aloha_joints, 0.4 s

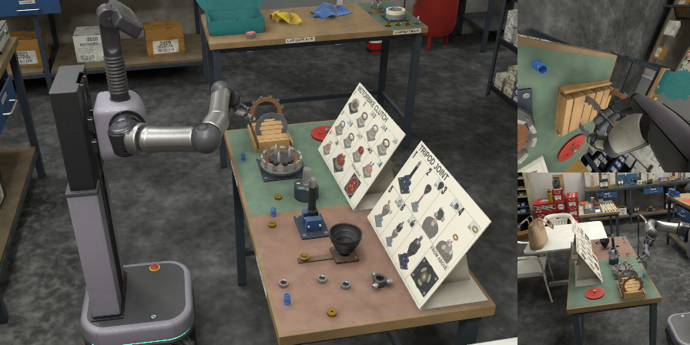R joints 98 32 94 113 -110 -59 -41, 502 75 156, 80 -5 -60, -22 90 -37, 14, tips 13 26 104, 20 53 106, 6 52 105, -8 34 56. Torso joints 665. Base. Camera 283 -1896 1123, 10 85 -52, 99 -13 -2
[1.719, 0.554, 1.637, 1.970, -1.921, -1.034, -0.710, 0.17, 0.013, 0.026, 0.104, 0.020, 0.053, 0.106, 0.006, 0.052, 0.105, -0.008, 0.034, 0.056, 0.665, 0.000, 0.000, 0.000]

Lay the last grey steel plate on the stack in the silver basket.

[1.595, 0.391, 1.710, 1.883, -2.151, -0.955, -0.218, 0.17, 0.013, 0.026, 0.104, 0.019, 0.052, 0.106, 0.006, 0.051, 0.105, -0.008, 0.034, 0.056, 0.666, 0.000, 0.000, 0.000]
